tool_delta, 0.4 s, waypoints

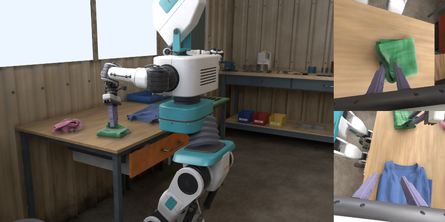R -44 333 1964, -18 94 -29, -85 0 52, 70. L -287 464 1727, 11 92 -39, -32 -34 -89, 26. Base. Camera 1303, 0 22 98, 100 0 0

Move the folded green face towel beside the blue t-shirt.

R500500500 L499471491522486499499 B500500500
